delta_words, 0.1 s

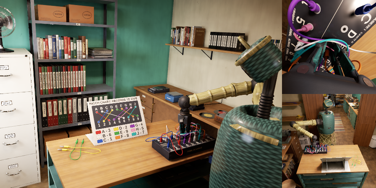R 340 668 1492, 12 99 9, -72 2 69, 24. Camera 1575, 1 26 97, 100 -5 0

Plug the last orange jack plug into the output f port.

R left 4 up 7 near 1 tipnear 1 tipleft 1
